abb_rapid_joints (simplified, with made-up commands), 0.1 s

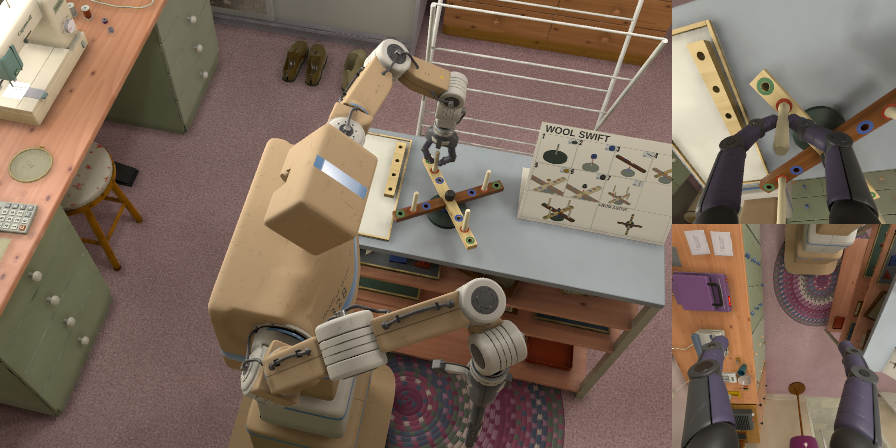R joints 155 5 -143 72 -85 70 37, 390 -242 555, 3 0 -100, 0 100 0, 126, tips 0 -74 146, 0 74 147. L joints 77 85 -106 82 -62 2 -102, 238 613 111, -2 1 -100, 99 -17 -2, 6, tips 0 11 145, 0 -12 146. Torso joints 615. Base. Camera 246 -703 1793, -12 52 -84, 97 23 0
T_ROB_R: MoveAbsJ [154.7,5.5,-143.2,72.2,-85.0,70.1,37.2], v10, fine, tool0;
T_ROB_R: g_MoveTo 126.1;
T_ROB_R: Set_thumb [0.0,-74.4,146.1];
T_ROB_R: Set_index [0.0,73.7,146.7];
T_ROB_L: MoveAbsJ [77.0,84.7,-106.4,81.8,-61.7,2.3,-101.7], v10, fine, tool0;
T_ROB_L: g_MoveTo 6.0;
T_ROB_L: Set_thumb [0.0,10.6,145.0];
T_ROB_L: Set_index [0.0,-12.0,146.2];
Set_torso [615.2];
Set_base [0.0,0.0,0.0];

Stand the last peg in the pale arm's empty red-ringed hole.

T_ROB_R: MoveAbsJ [154.7,5.4,-143.3,72.2,-84.9,70.1,37.1], v10, fine, tool0;
T_ROB_R: Set_index [0.0,73.6,146.8];
T_ROB_L: MoveAbsJ [74.3,84.3,-104.1,80.3,-61.5,3.5,-74.3], v150, fine, tool0;
T_ROB_L: g_MoveTo 0.0;
T_ROB_L: Set_thumb [0.0,-17.0,127.9];
T_ROB_L: Set_index [0.0,29.4,116.9];
